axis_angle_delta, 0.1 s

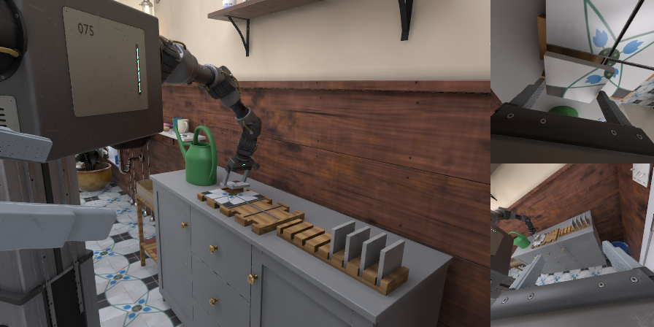R 344 -347 435, 35 87 -34, 86 -44 -26, 110. L 124 805 74, -33 18 -93, -60 -80 6, 99. Base. Camera 536 -524 505, -26 94 -24, 96 27 2

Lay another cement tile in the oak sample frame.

right position: 0.0 -0.1 0.0
left position: 0.0 0.1 -0.7; rotation: 0.77 0.63 -0.11 1.1; gripper: 9.0
